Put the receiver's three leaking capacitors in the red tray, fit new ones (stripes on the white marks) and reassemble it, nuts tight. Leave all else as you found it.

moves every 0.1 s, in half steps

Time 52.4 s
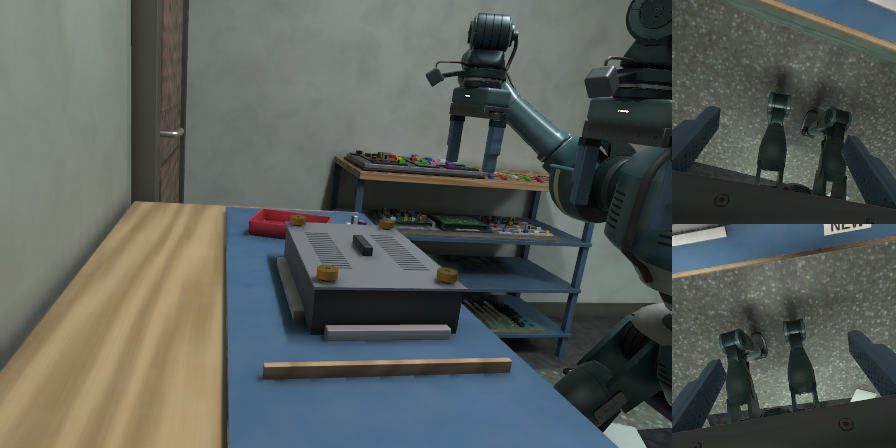C514 R559523471500600499471500596110e578482542 L582525395499600500471500596110e640483347

hold
B504501499
B515503496
B530507492
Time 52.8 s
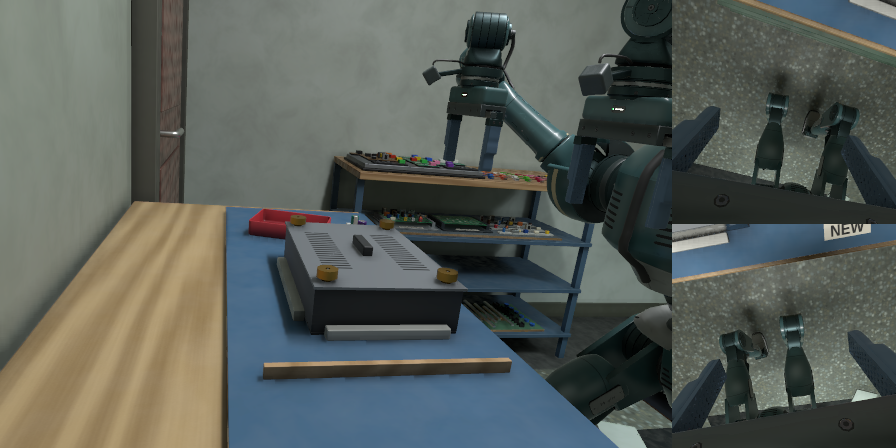C514 R556522470499600499472500596110e577482542 L579525394499600500472500596110e637483346

B544510488
B553511486
B556512485
B555512485
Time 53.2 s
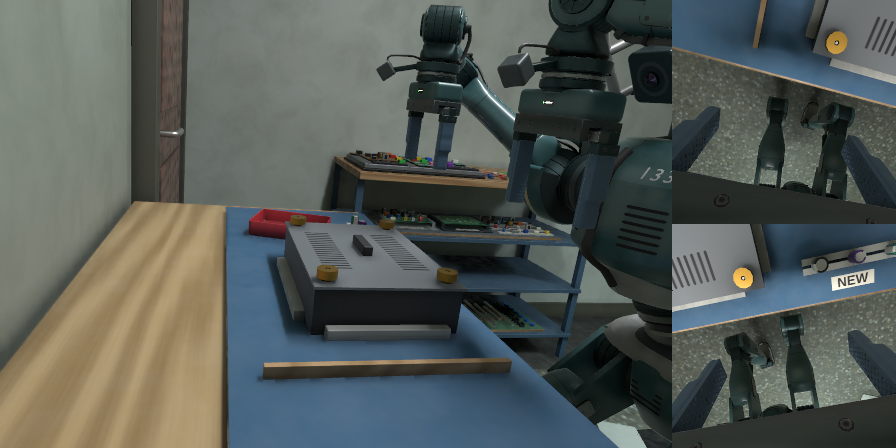C514 R536523464499600499476501597110e561482535 L555525387499600500476500597110e613483337

B551511486
B541509489
B529506492
B514503496
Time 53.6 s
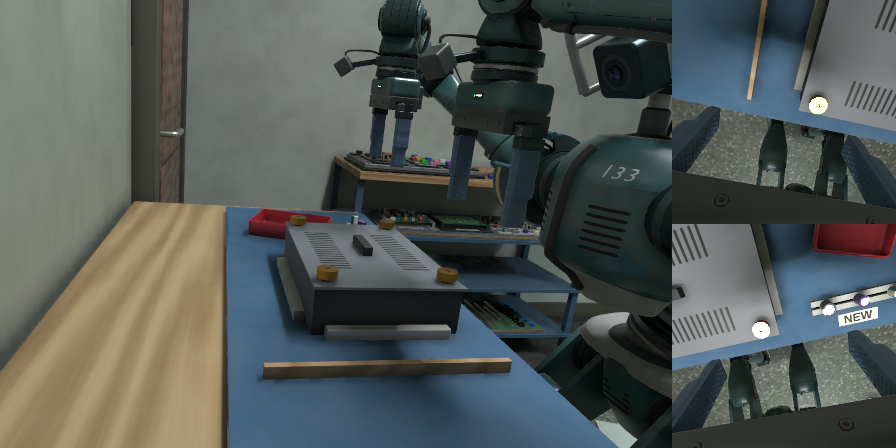C514 R521523460500600500479500598110e546482529 L537525382500600500479499598110e592483330

hold
hold
hold
hold
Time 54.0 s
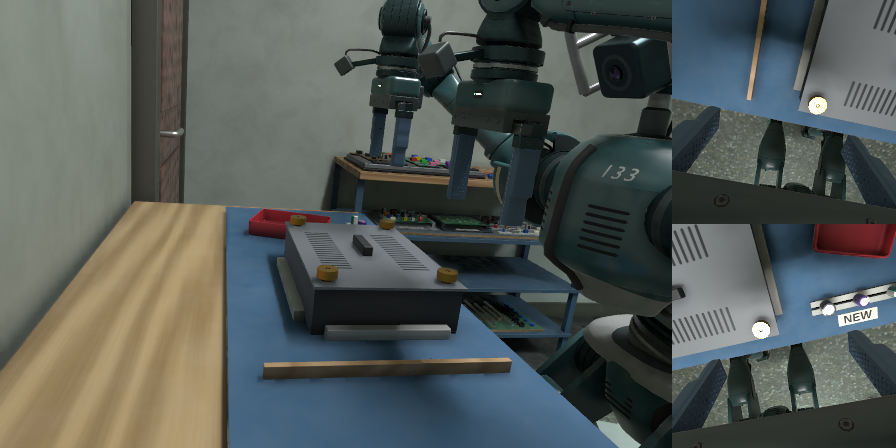C514 R521523460500600499479500598110e546482529 L538525382499600500479500598110e591483330

hold
hold
R487500495500512500460 L500500503500500500460
R474500487502528499460 L499500506499500498460
R470502485502560499460 L499500508499500498460
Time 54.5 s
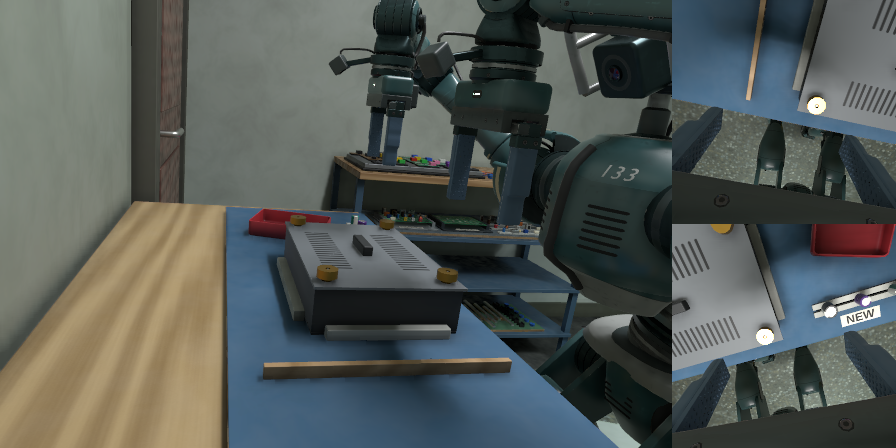C514 R518522458500600500489500599100e545482527 L538525383500600500479500598101e591483330

R474502487501590502460e505478477 L497500510500500500460
R475500489501604502460e511474475 L496500512500502500460
R475498489500608500460e510476473 L498500514500506500460
R474500487500608500465e508478473 L498500514500514500463
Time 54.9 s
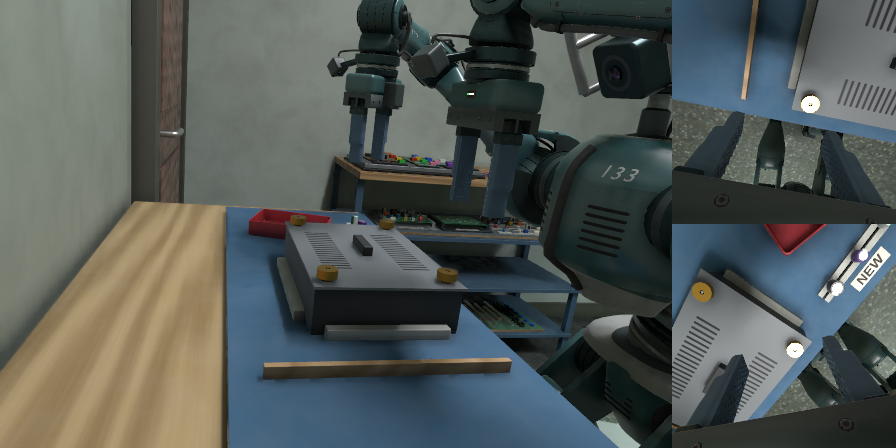C514 R513523456501600500558499581064e546477521 L537525385500600500481500598065e589482332

R474500487501608502500e509476471 L496500515500520500500
R475500489501606502500e510478469 L496502515500522500500
R472500488501608502500e510480469 L496502515500522500500
R474500487501606502500e508482467 L496502515500522500500
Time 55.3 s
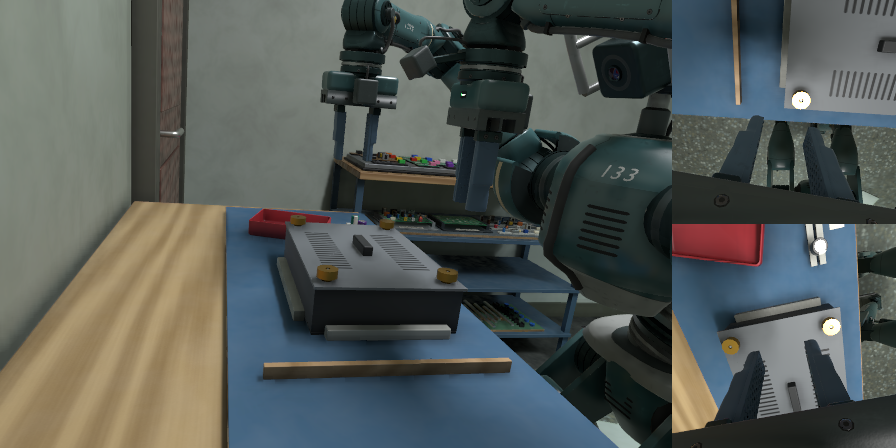C514 R507523453501600500599499514038e548473514 L536525389500600500497500600037e586482333

R474500487500608503500e499494474 L496506515500522500500
R475500489500608503500e492502479 L496510512500522500500
R473502490501608502500e487506478 L498512511500524500500
R474502487501608502500e485508476 L499512508502524499500
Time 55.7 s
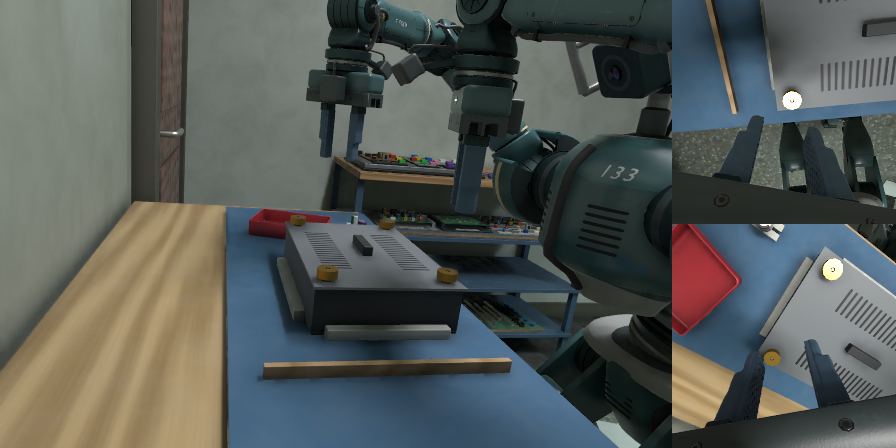C514 R501523450500600500579500438038e547472509 L536527391500600499514501599037e584483335

R474504487500608500500e488508476 L497514507502522499500
R474506487500608500500e485512479 L499516506500522500500
R475508489501608502500e486512480 L501516504500522500500
R476512487501606502500e487512482 L500514503500522500500
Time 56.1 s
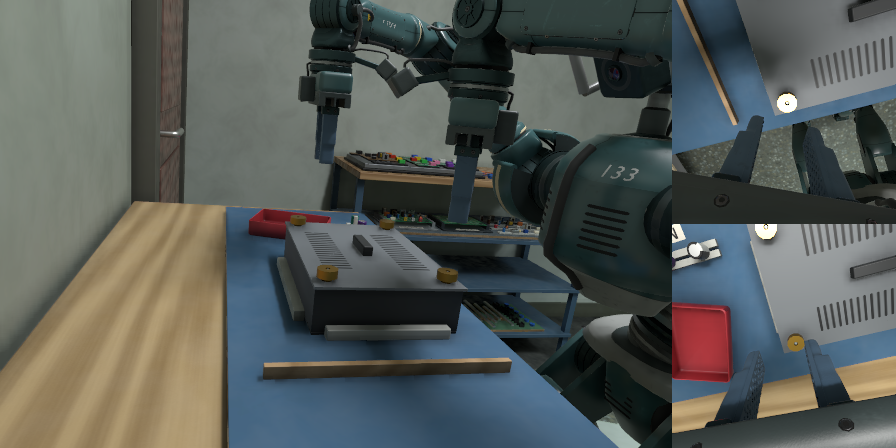C514 R495524447500600500509500400038e544474504 L535530393500600500531500595037e582485334

R477514489501606502500e486514483 L500514503500522500500
R480518489501608502500e488512484 L500516503500522500500
R481520491501606502500e487514489 L500516503500522500500
R484524492500610503500e485516493 L498514501500524500500
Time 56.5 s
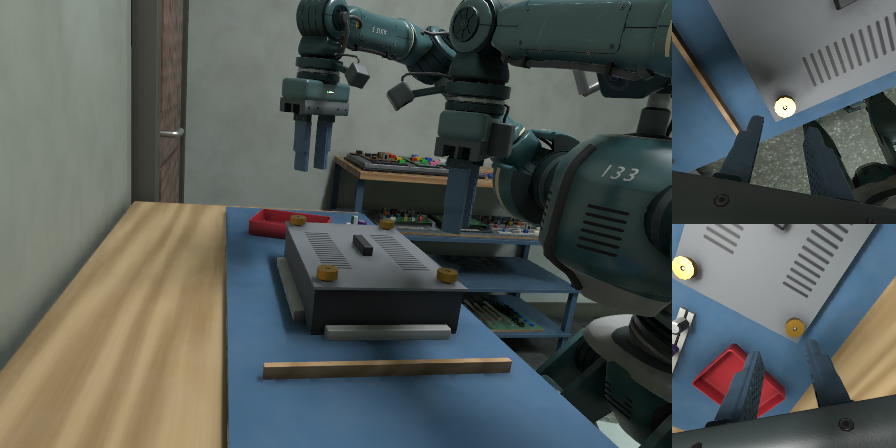C514 R491527445500600500435500424038e541477500 L535534393500600500546500589037e580487334

R488526494500608503500e489514495 L498512501500522500500
R492526496500606500500e489514498 L500512500500522500500
R493526497500608500500e493508497 L500510500500522500500
R496528498500608500500 L500508500500522500500
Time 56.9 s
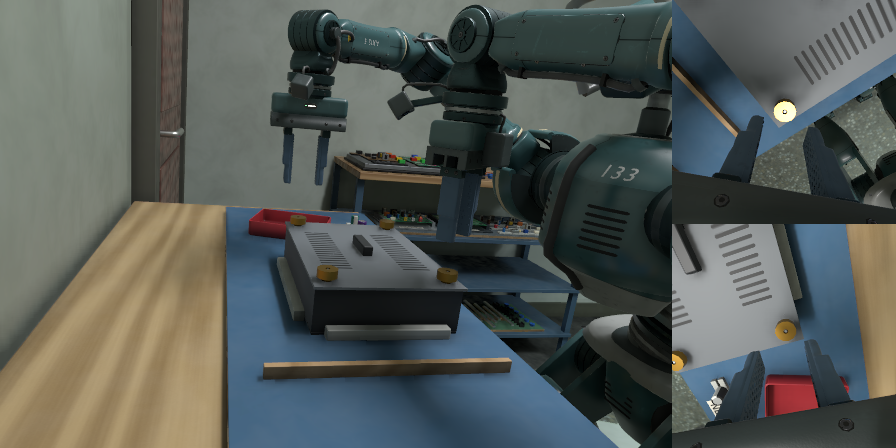C514 R488533444500600500400500495038e539480499 L535536393500600499561500579037e579489333

R499526498501600502500 L501506502500522500500
R500514500501562502500
R500506500500524500500 L500500500500504500500
L500500500
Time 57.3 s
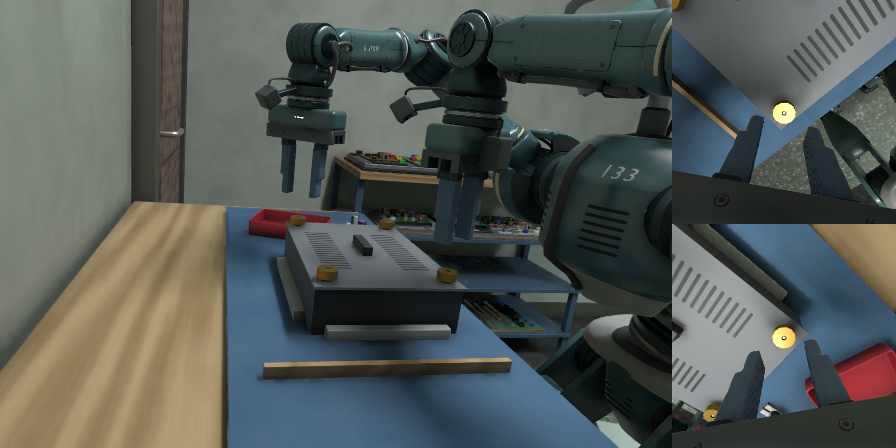C514 R488537444500600500409500542038e539479498 L535537394500600499569500573037e579490333

R500500500
hold
hold
R501500502
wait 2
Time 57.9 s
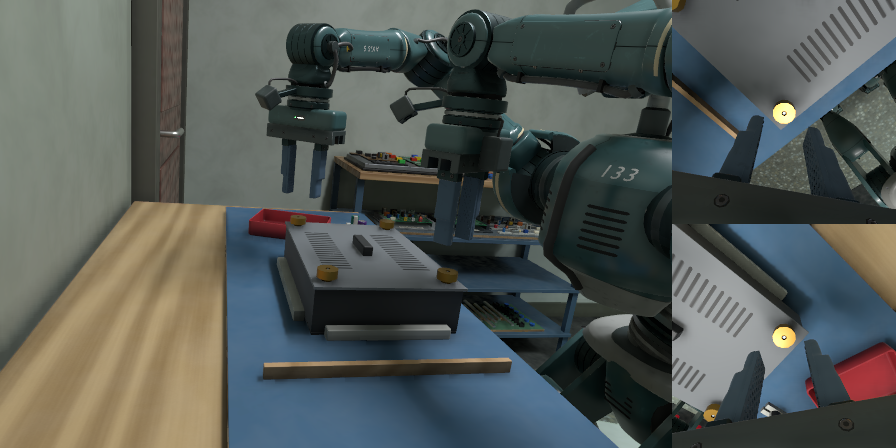C514 R488537444500600500409500542038e539479498 L535537394500600499569500573037e579490333

R500498500
hold
hold
R500514500500510500500 L500514500500508500500
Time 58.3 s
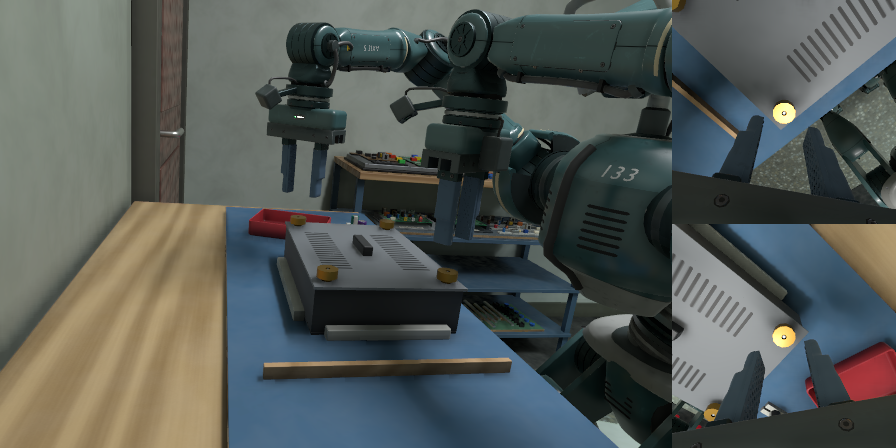C514 R488537444500600500410500543038e539479498 L535537394500600499569500572037e579490333

R499530498500518500500 L500530500500514500500
R499542498500516500500 L500544500502514499500
R500546500500512500500 L500546500500510500500e497514492
R500540500 L500538500
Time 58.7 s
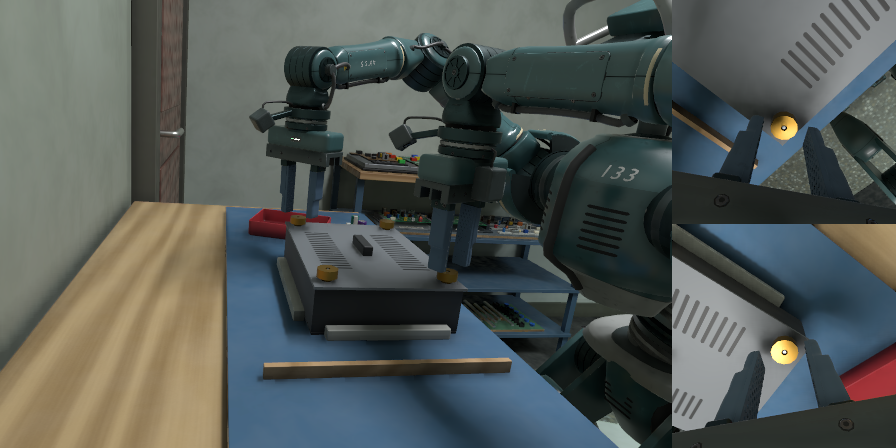C514 R488546444500600500415500553038e538481498 L535546394500600499575500566037e578493332

R500526500 L500526500
R500512500 L502514499
hold
L500500500
hold
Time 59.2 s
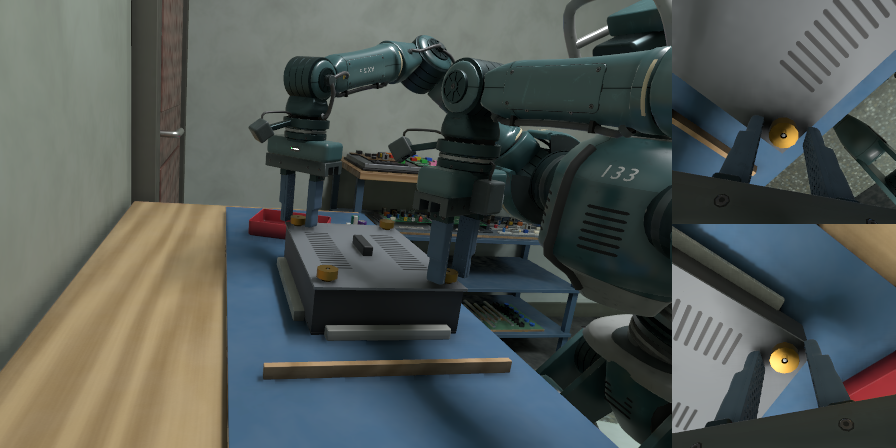C514 R488548444500600500415500553038e537482498 L535549393500600499575500566037e577495331

R500500500500500500463 L500500500502500499463
hold
hold
hold
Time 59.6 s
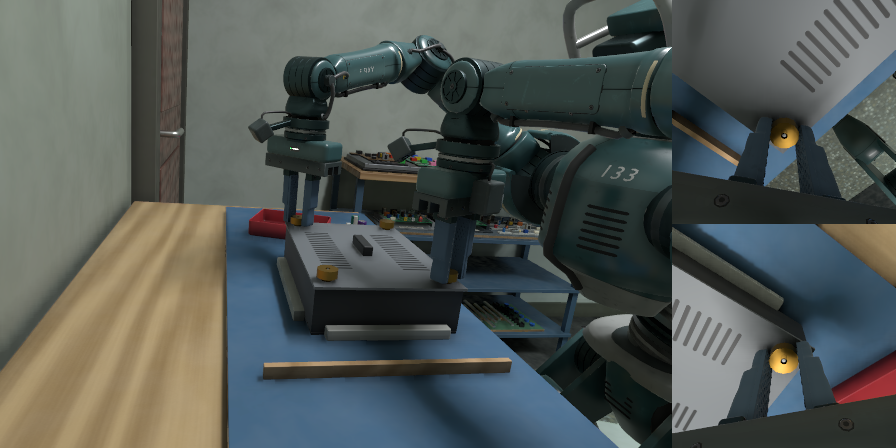C514 R488548444500600500415500553024e537482498 L535549393501600500575500566023e577495331

hold
hold
R502500499500492500500 L500500500500492500500
R502500499500452500500 L500500500498454501500
R502500499499410498500 L500500500498410501500e507480507
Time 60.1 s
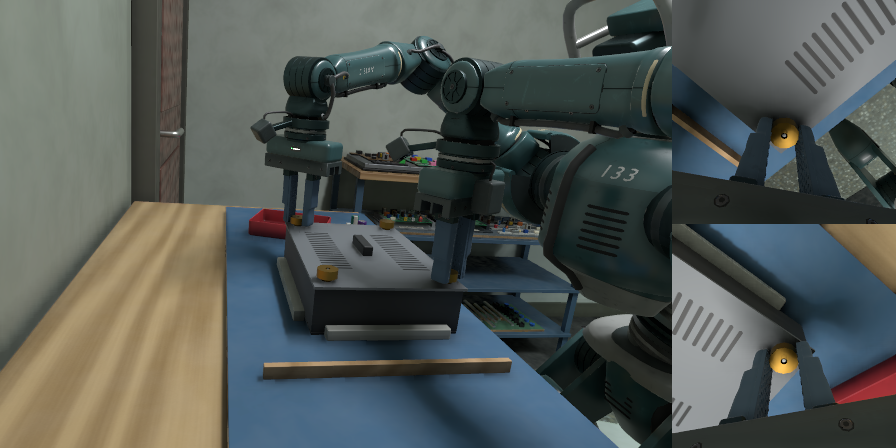C514 R488548444500600500408500540024e537482499 L535549393501600500565500576023e577494331

R502500499499388498500 L500500500498390501500
R502500499499386498500 L500500500498388501500e510472510
R502500499499386498500 L500500500498388501500
R502500499499386496500 L500500500497388500500e511472512
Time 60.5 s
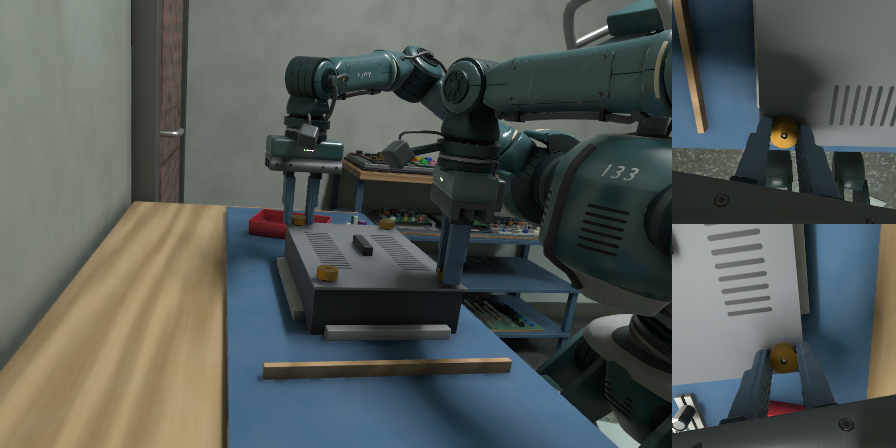C514 R488548444499600500409499459024e534487503 L535549394500600501488499599022e580489333

R502500499499384496500 L500500500497386500500
R502500499500384497500 L500500500497386500500e512470516
R502500499500384497500 L502500499499386498500
R503500498500386497500e492516503 L502502499499386498500e511468519
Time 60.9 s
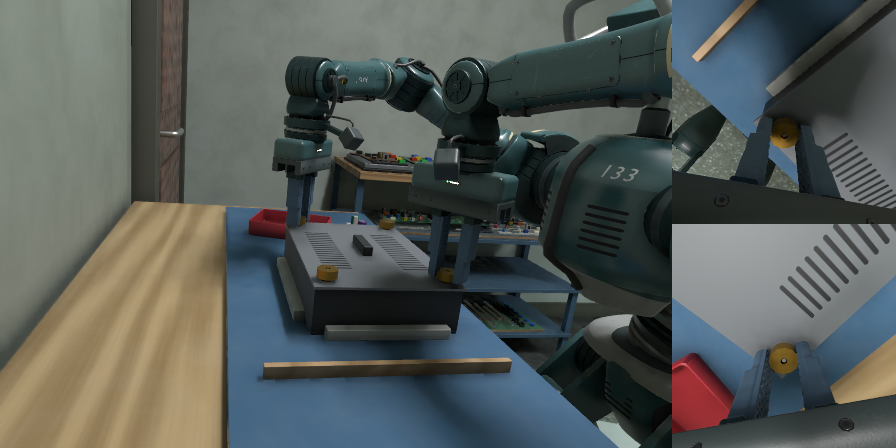C514 R488548444499600500472499404024e532492505 L535549394499600501418499557022e582483335

R503500498500384497500 L502502499498386497500
R502500499500386497500 L502502499498388497500e512468524
R502500499500386497500 L502502499498386497500
R502500499502386499500 L503502498499386498500
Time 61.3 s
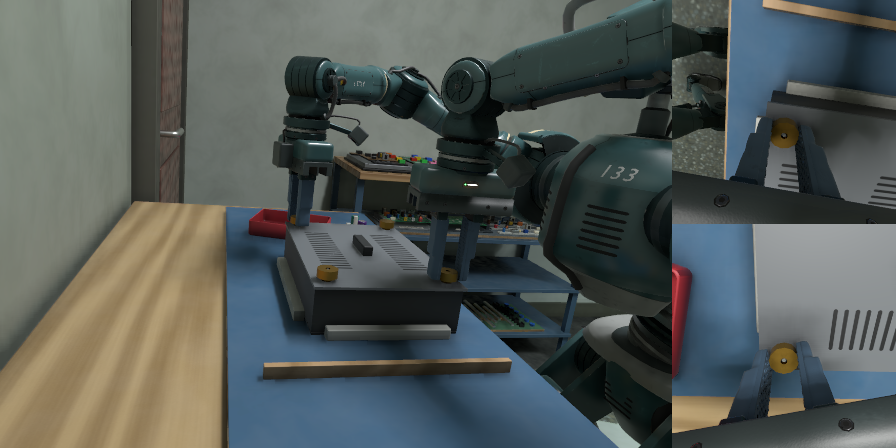C514 R488548444499600499554500416024e530495506 L535549394499600500403499475022e585476340

R502500499502386499500 L503502498499386498500e506484513
R502500499502386499500 L503502498499388498500e500498503
R502500499502386499500 L504502499499388498500e497502500
R502500499502386499500 L504502499499388498500e498500501
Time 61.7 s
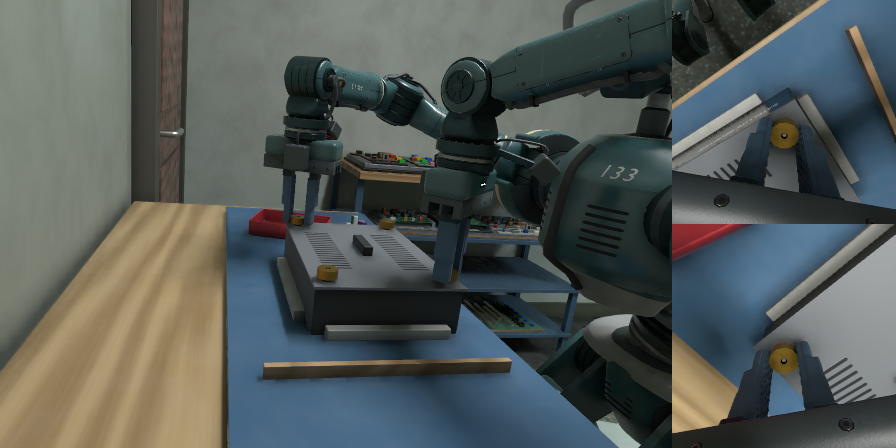C514 R488548444500600499599500486024e528499507 L535549394499600500455500411022e586474341

R502500499502384499500 L504502499500386497500e497502500
R502500499502384499500 L504502499500386497500e499504498
R502500499502386499500 L504502499499388498500e498500501
R502500499500386497500 L504502499499388498500e498500501
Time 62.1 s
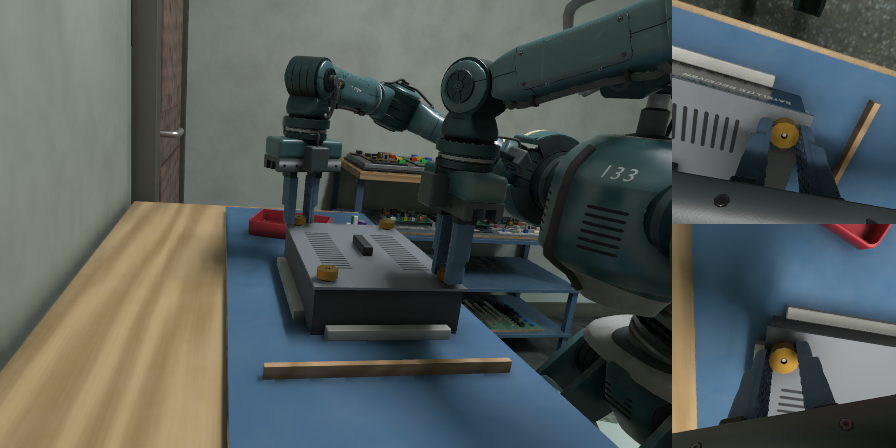C514 R488548444499600500575501566024e527502507 L535549393499600500537500407022e587474342

R502500499500384497500 L506502501499386498500e497502500
R502500499500386497500 L506502501499386498500e498502501
R502500499502386499500 L504502502499388498500e498500501
R500500497502386499500 L504502502499390498500e497502500
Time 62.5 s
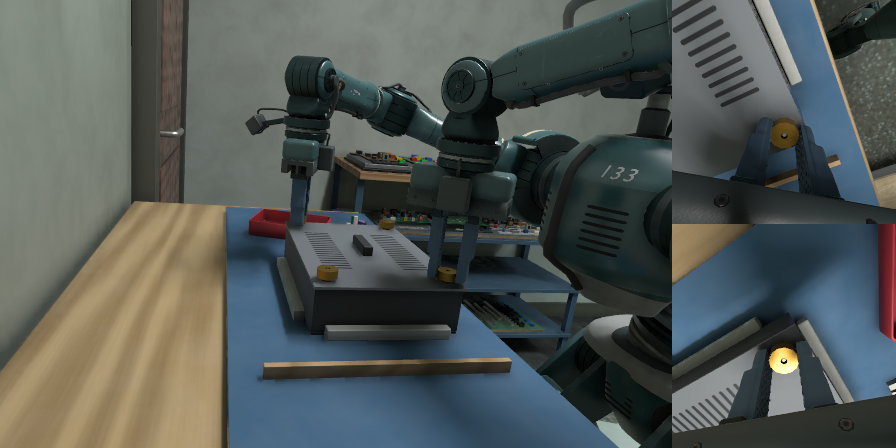C514 R488548444499600500499500600024e527505508 L535549393499600500594501467022e587474342

R500500497502386499500 L504502502499388498500
R500500497502392499500 L504502502500394497500
R500500497502432499500 L504502502500434497500
R500500497502474499500 L501502502500474497500
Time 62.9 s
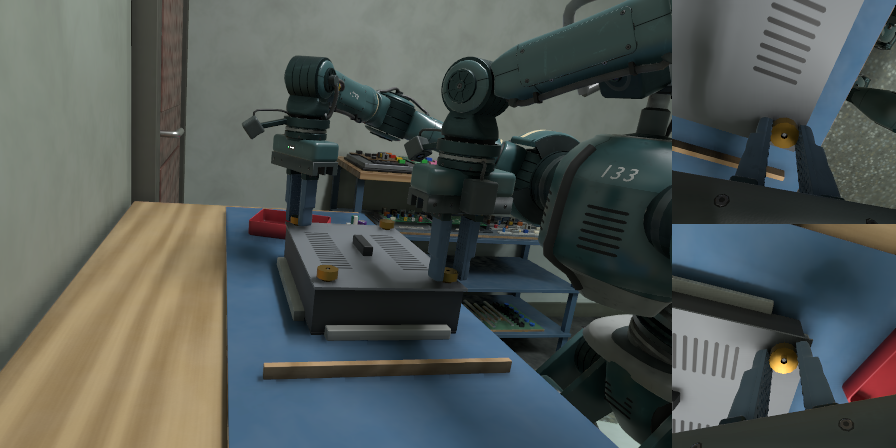C514 R488548444500600500434500575024e526507508 L535549393499600500594501535022e588471344

hold
hold
R502500496502500499510 L501502502502502499510
R502500496500500500506 L501502502502502499508
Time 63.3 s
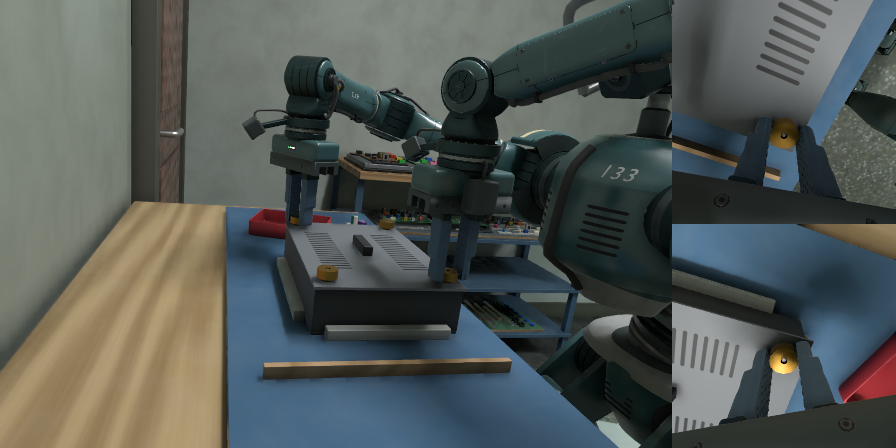C514 R488548444500600500432500574026e526507507 L535549393499600500593501537028e588471345

hold
hold
R498500501502510499507 L500500500500508500507
R498500501502548499500e503488498 L500500500500548500500
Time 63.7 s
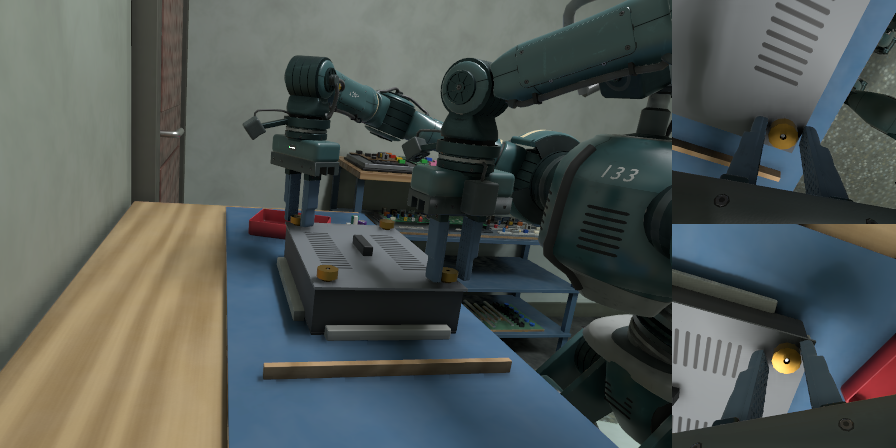C514 R488548444500600500434500576035e526507507 L535549393500600500594500535035e588471344

R500500500501590502500 L500500500500590500500
R500500500501610502500 L500500500500608500500
R500500500500614500500 L500500500500612500500
R500500500500616500500 L500500500502614499500
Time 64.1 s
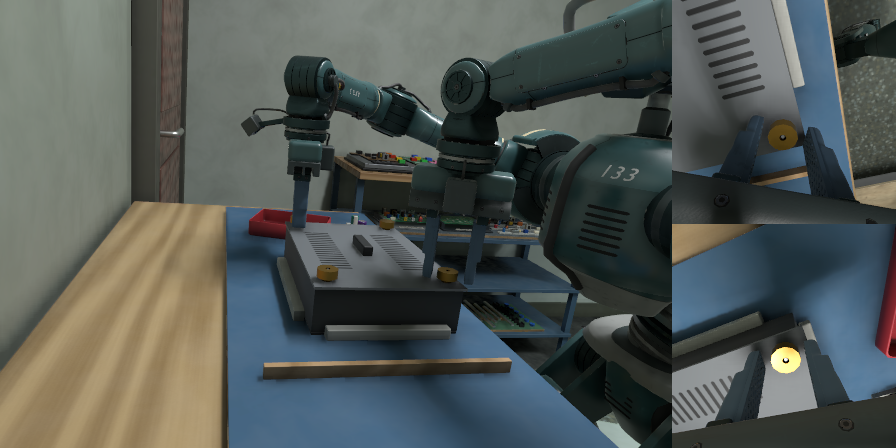C514 R488548444500600500503500600037e526504507 L535549394500600500593500463037e584478339

R500500500500616500500 L500500500502614499500
R500500500501614502500e506482501 L500500500501614502500e490526483
R501500502501614502500 L500498500501612502500
R501500502501614502500 L500498500500612500500
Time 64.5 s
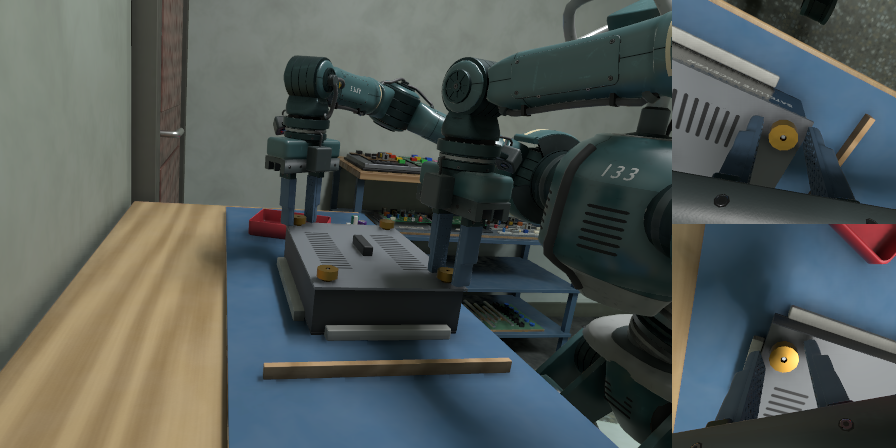C514 R488548444500600501578500562037e527501507 L535549393500600500532500405037e582484335

R500500500498614501500 L498500501500612500500
R499500498498614501500 L498500501502612499500e490524490
R500500500500614500500e508482497 L500500500502614499500
R500500500500616500500 L499500498501614502500
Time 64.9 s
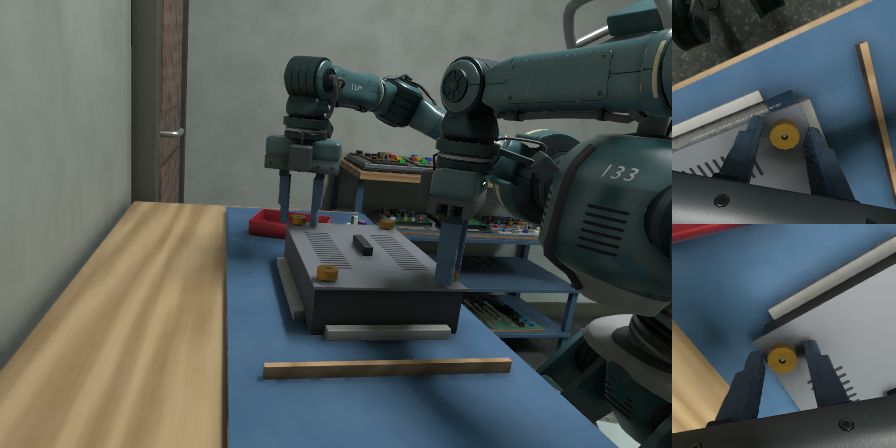C514 R488548444500600500598500481037e529499507 L535549394500600500450500413037e579490332

R500500500501614502500 L500500500501612502500
R500500500501614502500 L500500500500614500500e491520494
R500500500500614500500 L500500500500614500500
R500498500500614500500 L500500500500614500500
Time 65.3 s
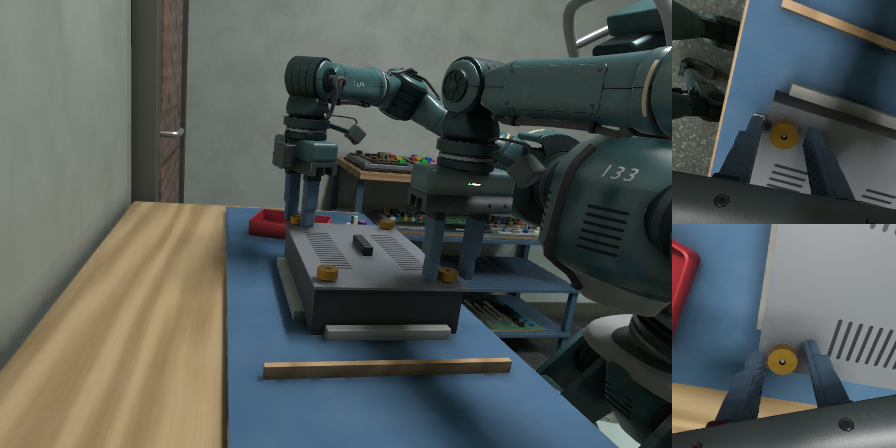C514 R488548444500600500551500414037e530495506 L535549394500600500402500479037e577495331

R500500500500616500500e510478493 L500500500500614500500e490520497
R500500500501616502500 L500500500500614500500
R500500500501614502500 L500500500500612500500
R500500500500612500500 L500502500500612500500e492518499
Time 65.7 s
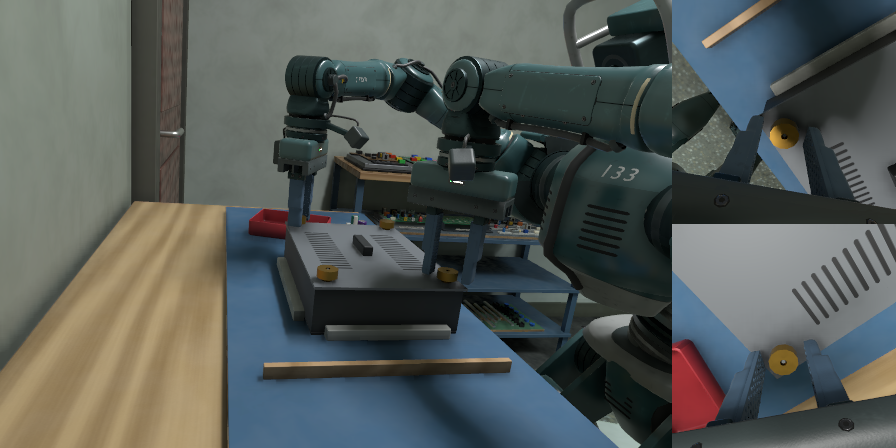C514 R488548444500600500468500405037e532491505 L535549394500600500420500560037e575501330

R500500500500614500500 L500500500500614500500
R500498500501616502500 L500498500500614500500
R500500500500616500500e512476486 L500500500499614498500e492518499
R500500500500614500500 L499500498500612500500
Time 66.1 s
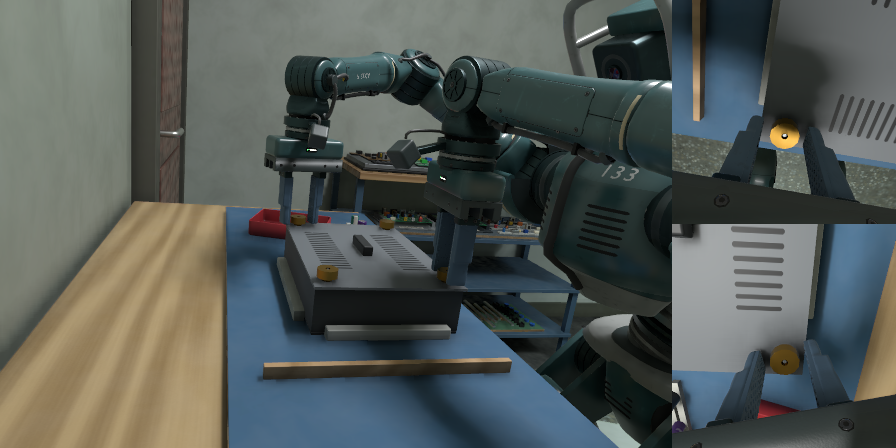C514 R488548444500600500407500463037e534487502 L535549393500600500492500600037e573504329

R500500503500614500500 L500500500500612500500
R501500502501614502500 L500502500500614500500e494516499
R500500500501604502463 L498500501500606500463
R500500500500568500500 L500498500500566500500
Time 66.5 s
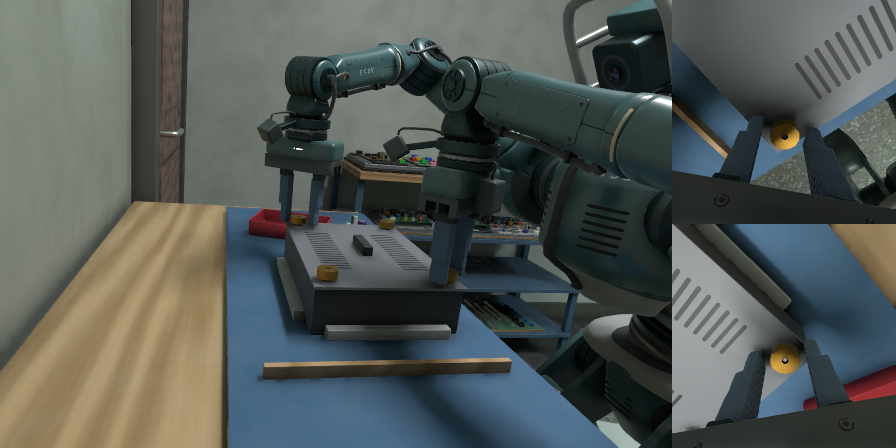C514 R488548444499600500410499543034e537482499 L535549393500600500568500573033e572508329

L500500500500524500500
hold
hold
hold
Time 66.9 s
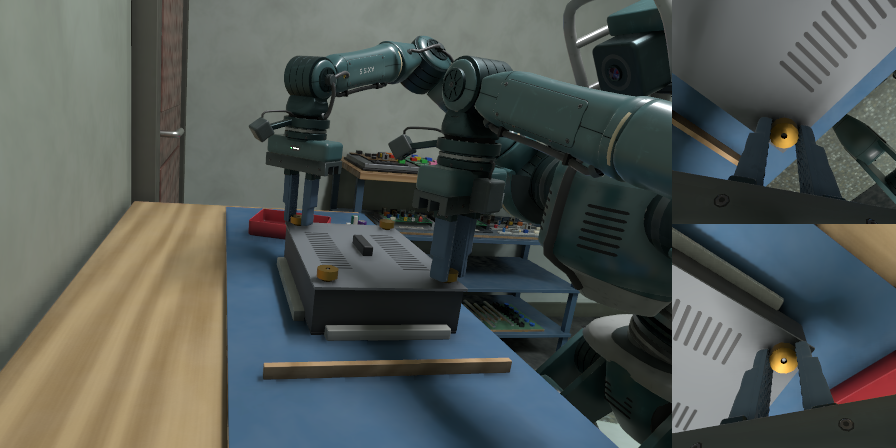C514 R488548444500600500415500553023e537482499 L535549394500600500576500565023e572509329

R502500499500492500500 L499500498498492501500
R502500499500452500500 L499500498498452501500
R502500499499410498500 L500500500498408501500e506482501
R502500499500390497500 L500500500498388501500
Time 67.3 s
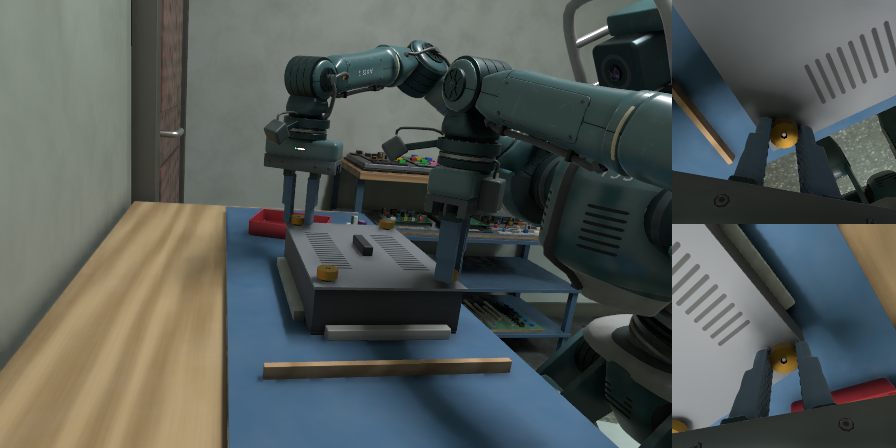C514 R488548444499600500401499511023e536484501 L535549394500600500539500592023e572507329

R502500499500384497500e490518510 L500500500498386501500
R502500499499384498500 L499502498500386500500
R502500499499384498500 L499502498500384500500e508476504
R502500499500386497500 L500502500499386498500
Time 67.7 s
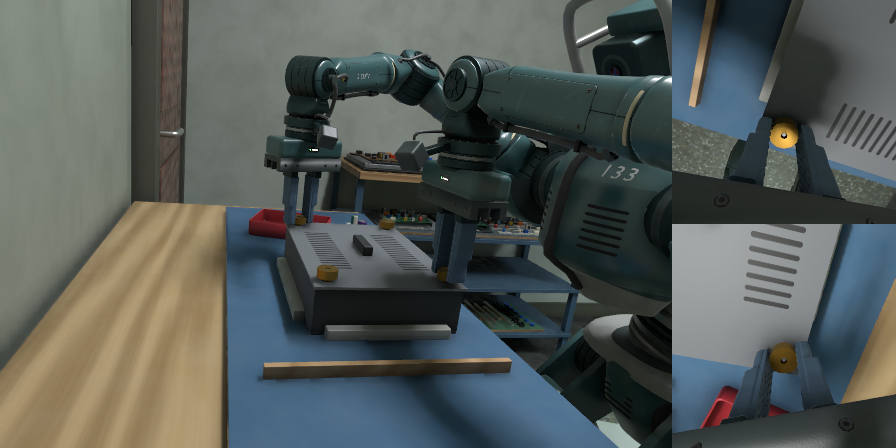C514 R488548444499600500427499432022e534488503 L535549394500600500456500590023e574503329

R503500498500386497500 L500502500499386498500
R503500498500384497500 L500502500499384498500e508478504
R503500498499384496500 L500502500499384498500
R503500498500386497500 L500502500499386498500
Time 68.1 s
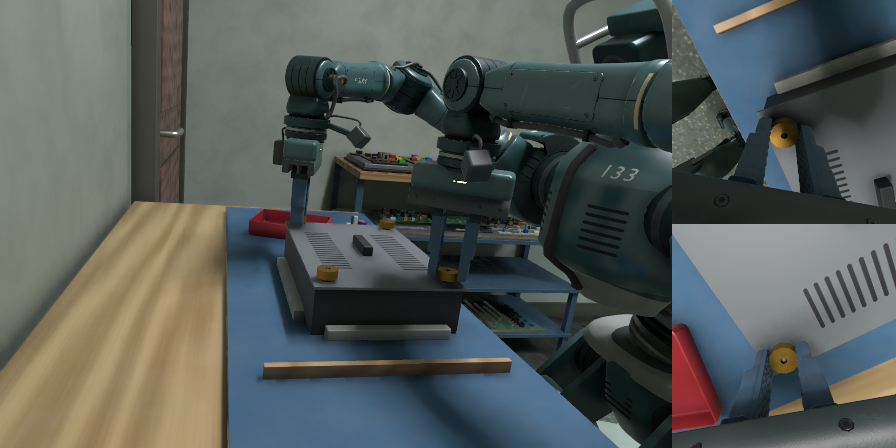C514 R488548444499600499504499400022e531492505 L535549394500600500403500525023e576499330

R503500498500386497500e493516500 L500502500499386498500e508476504
R503500498500384497500 L502502499499386498500
R503500498500384497500 L502502499499386498500
R502500499502386499500 L502502499499386498500
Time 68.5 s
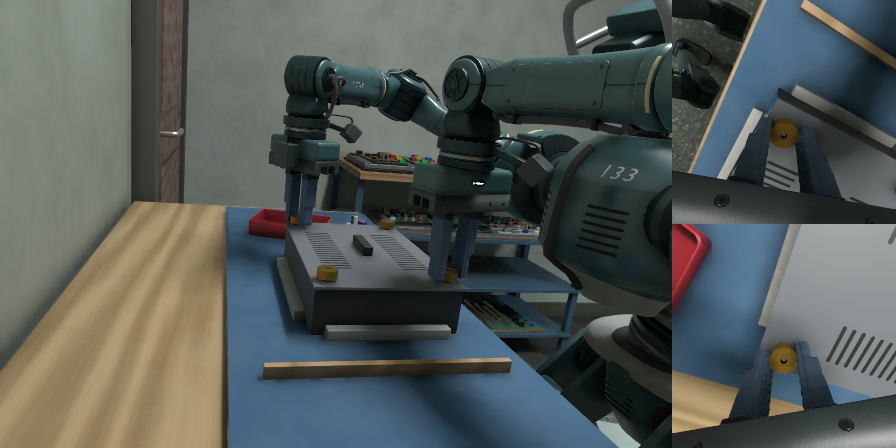C514 R488548444500600499578500438022e530496506 L535549394499600500418500443023e578494331

R502500499502384499500 L502502499499384498500e510474510
R502500499502384499500 L502502499499386498500
R502500499502384499500e496512501 L502502499499386498500
R502500499502384499500 L502502499499384498500
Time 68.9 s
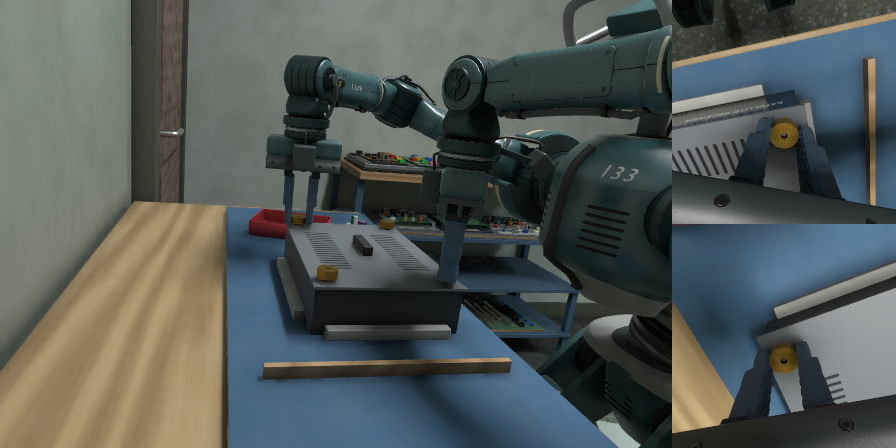C514 R488548444500600500598500518022e528500507 L535548394499600500489500401023e580489333

R502500499499386498500 L503504500499386498500e511472512
R502500499499384498500 L503504500499384498500
R502500499499386498500 L503504500499386498500
R502500499500386497500e496508498 L503504500499386498500e514468520
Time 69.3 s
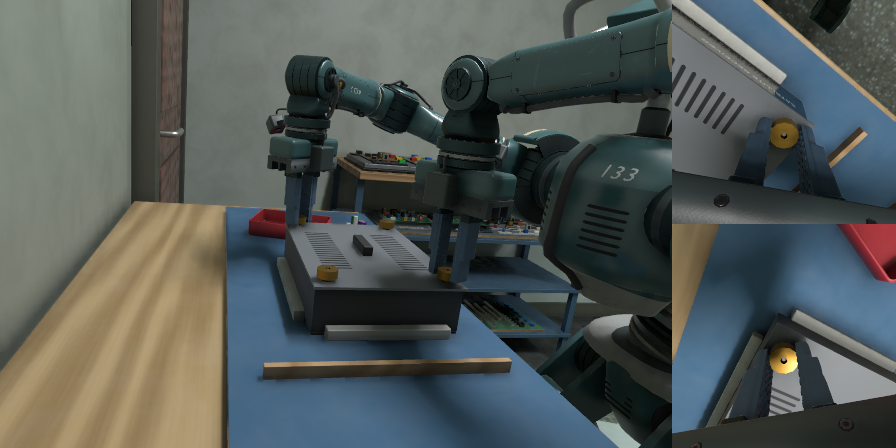C514 R488548444499600500550500587022e527503507 L535548393499600500568500427023e583483336

R502500499500384497500 L503504500499386498500
R502500499500386497500 L503504500499386498500
R500500497500386497500 L503504500499386498500
R500500497500386497500 L503504500499386498500e515466528
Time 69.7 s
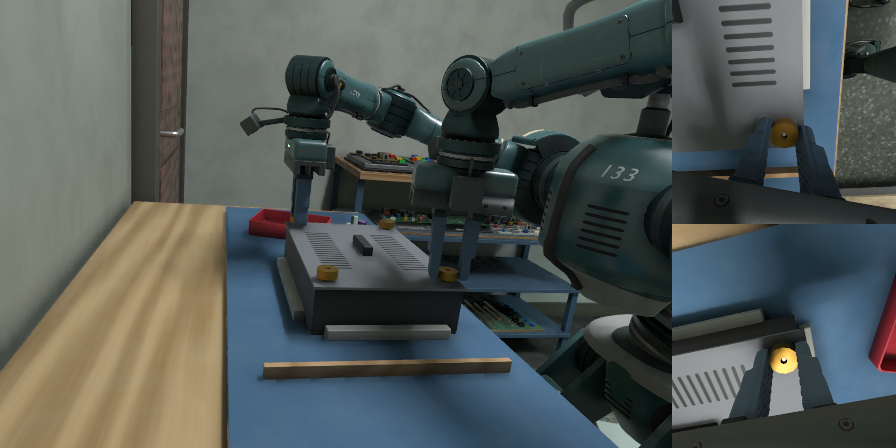C514 R488548444499600500467500594022e526505508 L535548393499600500600501504023e586476340

R500500497502392499500 L503504500499394498500
R500500497502432499500 L503504500499434498500
L503504500499476498500
hold
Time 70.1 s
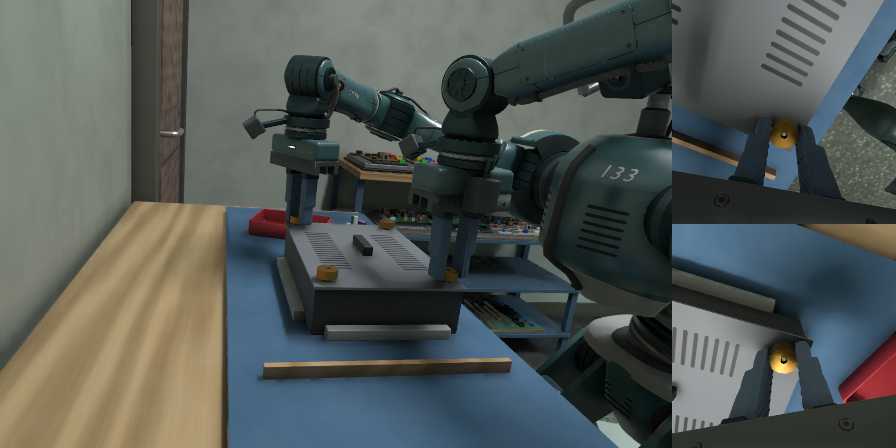C514 R488548444500600500432500574022e526507507 L535548393499600500590501544023e588471344

hold
R500500497500500500510 L503504500499502498510
R500500497500500500508 L503504500499502498507
hold
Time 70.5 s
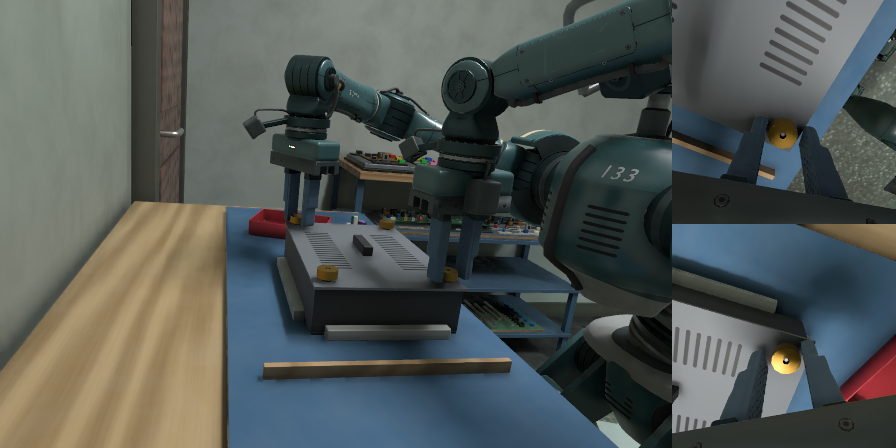C514 R488548444500600499432500573030e526507507 L535549393500600500590500544030e588471344

hold
R500500500502508499507 L500500500500508500506
R500500500502548499500 L500500500502548499500
R500500500501592502500e504484499 L500500500502592499500
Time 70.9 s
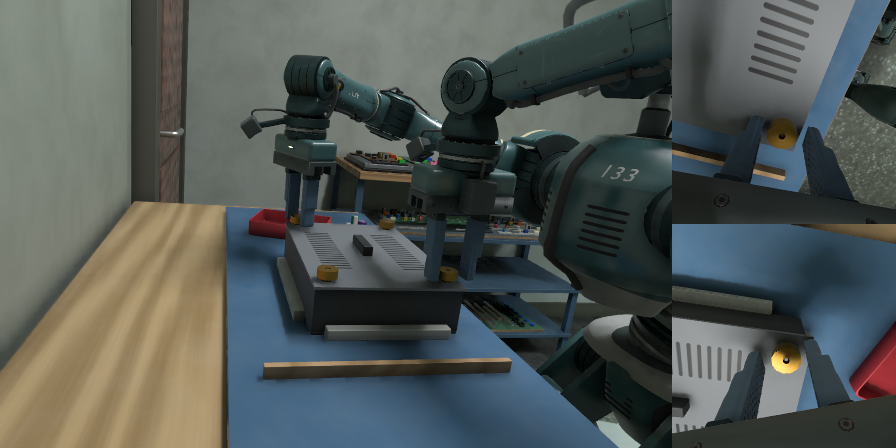C514 R488548444500600500452500588037e526507507 L535549393500600500598500520036e587473343

R500500500501612502500 L498500501503610500500
R500500500500614500500 L498500501501614502500
R500500500500614500500 L500500500501614502500e488528479
R500500503501616502500 L500500500500616500500
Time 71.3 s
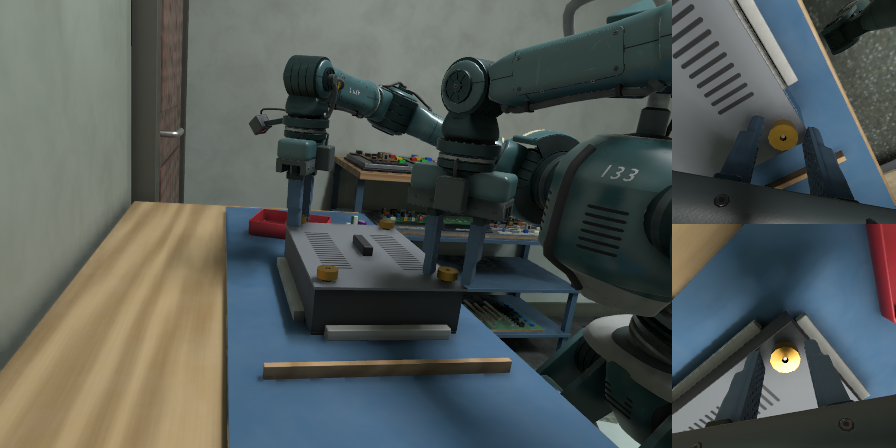C514 R488548444500600500535499594037e527504507 L535549394500600500580500440036e584480337

R500500500501614502500 L500500500500614500500
R500502500498614501500e506484501 L499500498500614500500
R500500500498614501500 L499500498502614499500e491526487
R501498502501616502500 L500498500502616499500
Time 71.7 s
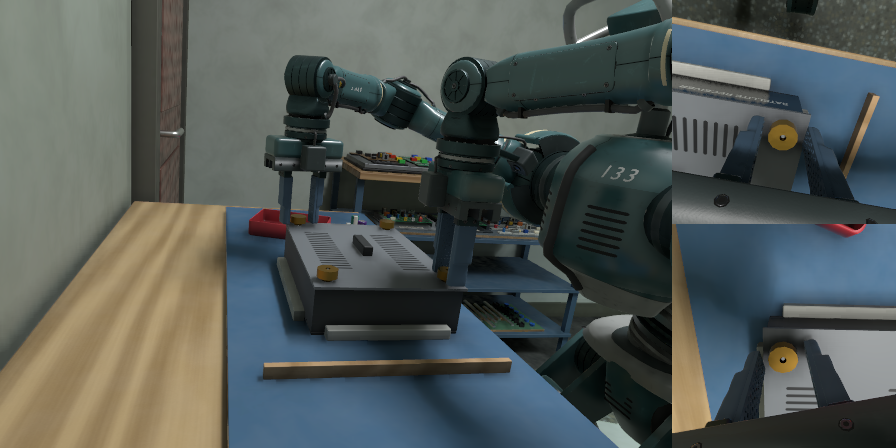C514 R488548444500600500594500535037e528500507 L535549393500600500506500400036e581486334

R500500500501616502500 L498498501501616502500
R499500498500616500500 L500500500501614502500e490524490
R500500500500616500500 L500502500500616500500
R500500500500614500500 L500500500500616500500
